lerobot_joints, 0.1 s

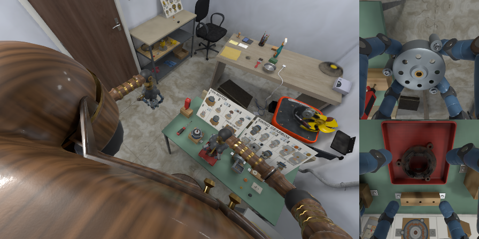R joints 44 38 -112 92 35 -78 31, 489 -39 126, 1 0 -100, 82 58 1, 116, tips 0 -68 179, 67 0 179, 0 68 179, -67 0 179. L joints 88 51 -99 91 51 -84 -46, 544 555 247, 0 0 -100, -57 82 0, 75, tips 0 49 177, 48 -1 178, 0 -46 178, -46 5 176. Torso joints 731. Base. Camera 93 37 1138, 41 25 -88, 51 -86 0
{"right_j1.pos": 43.6, "right_j2.pos": 38.0, "right_j3.pos": -112.4, "right_j4.pos": 92.2, "right_j5.pos": 35.1, "right_j6.pos": -77.6, "right_j7.pos": 30.6, "right_grip.pos": 59, "right_thumb_x.pos": 0.0, "right_thumb_y.pos": -67.9, "right_thumb_z.pos": 179.1, "right_index_x.pos": 67.4, "right_index_y.pos": -0.2, "right_index_z.pos": 178.8, "right_middle_x.pos": -0.3, "right_middle_y.pos": 67.5, "right_middle_z.pos": 178.9, "right_ring_x.pos": -67.4, "right_ring_y.pos": -0.2, "right_ring_z.pos": 178.8, "left_j1.pos": 88.1, "left_j2.pos": 50.9, "left_j3.pos": -99.0, "left_j4.pos": 91.4, "left_j5.pos": 50.5, "left_j6.pos": -83.8, "left_j7.pos": -46.4, "left_grip.pos": 38, "left_thumb_x.pos": 0.0, "left_thumb_y.pos": 48.5, "left_thumb_z.pos": 177.0, "left_index_x.pos": 48.0, "left_index_y.pos": -1.5, "left_index_z.pos": 178.3, "left_middle_x.pos": -0.4, "left_middle_y.pos": -46.1, "left_middle_z.pos": 177.8, "left_ring_x.pos": -46.1, "left_ring_y.pos": 5.0, "left_ring_z.pos": 176.1, "t1.pos": 731.2, "forward.pos": 0.0, "left.pos": 0.0, "turn_left.pos": 0.0}

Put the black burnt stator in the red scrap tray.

{"right_j1.pos": 45.6, "right_j2.pos": 40.3, "right_j3.pos": -111.4, "right_j4.pos": 99.3, "right_j5.pos": 37.0, "right_j6.pos": -83.5, "right_j7.pos": 31.5, "right_grip.pos": 60, "right_thumb_x.pos": 0.0, "right_thumb_y.pos": -68.1, "right_thumb_z.pos": 179.1, "right_index_x.pos": 67.9, "right_index_y.pos": -0.2, "right_index_z.pos": 178.8, "right_middle_x.pos": -0.3, "right_middle_y.pos": 67.9, "right_middle_z.pos": 178.9, "right_ring_x.pos": -67.8, "right_ring_y.pos": -0.2, "right_ring_z.pos": 178.8, "left_j1.pos": 88.2, "left_j2.pos": 51.0, "left_j3.pos": -99.0, "left_j4.pos": 91.5, "left_j5.pos": 50.5, "left_j6.pos": -83.9, "left_j7.pos": -46.3, "left_grip.pos": 31, "left_thumb_x.pos": 0.0, "left_thumb_y.pos": 35.6, "left_thumb_z.pos": 172.8, "left_index_x.pos": 18.1, "left_index_y.pos": 0.1, "left_index_z.pos": 166.3, "left_middle_x.pos": -0.1, "left_middle_y.pos": -18.9, "left_middle_z.pos": 166.7, "left_ring_x.pos": -28.0, "left_ring_y.pos": -6.0, "left_ring_z.pos": 170.1, "t1.pos": 731.3, "forward.pos": 0.0, "left.pos": 0.0, "turn_left.pos": 0.0}
